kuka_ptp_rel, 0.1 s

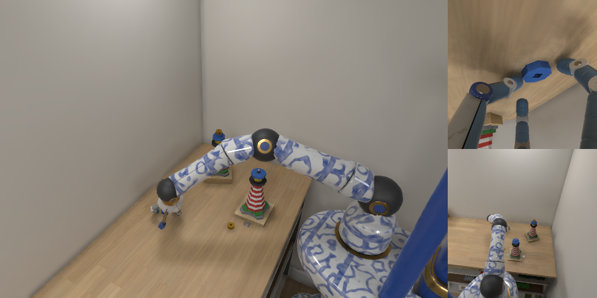R joints -17 69 30 62 -73 61 72, 676 234 18, 43 -34 -84, 90 6 44, 49, tips 0 -8 147, 48 28 147, -29 17 147. Torso joints 533. Base. Camera -1 739 843, 53 -64 -56, -76 -65 2

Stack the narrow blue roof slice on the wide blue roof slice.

PTP_REL {A1 -0.03, A2 0.06, A3 -0.02, A4 -0.06, A5 -0.01, A6 -0.01, A7 0.01}
GRIP(42.1)
SET_index({index_x -4.6, index_y -3.0, index_z 0.0})
